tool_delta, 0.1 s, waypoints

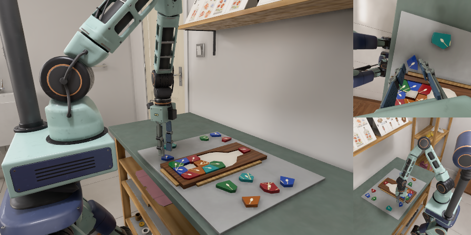R -55 362 821, 0 100 0, 50 0 86, 44. Base. Camera 419, -1 27 96, 100 3 0

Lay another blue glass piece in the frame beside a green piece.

R500500515500500501500 B500500500
